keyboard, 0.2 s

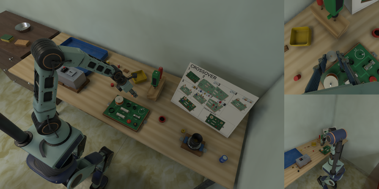R -52 930 712, 32 92 23, 59 -1 -81, 39. Base. Camera 1010, 1 80 60, 100 -1 0

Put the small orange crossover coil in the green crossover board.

> d16 r9 s39 e4 x39
